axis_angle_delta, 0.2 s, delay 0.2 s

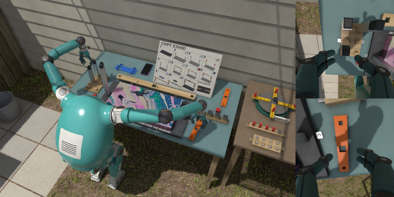R 366 -721 775, 1 0 -100, -11 -99 0, 59, tips 0 -39 145, 12 37 147, -12 37 147. L 522 319 935, 0 0 -100, 0 -100 0, 47, tips 0 33 145, 12 -32 147, -12 -32 147. Base. Camera -768 -876 2346, 59 29 -75, 40 -92 -4

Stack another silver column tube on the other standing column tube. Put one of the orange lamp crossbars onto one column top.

right position: -0.1 0.8 -3.6; rotation: -0.03 0.15 0.99 0.1; gripper: 5.9; thumb: 0.0 0.0 0.0; index: 0.0 0.0 0.0; middle: 0.0 0.0 0.0
left position: 0.1 -0.4 -4.7; rotation: 0.88 -0.47 0.00 0.5; gripper: 4.8; thumb: 0.0 0.0 0.0; index: 0.0 -0.1 0.0; middle: 0.0 0.0 0.0
base: 0.0 0.0 0.0
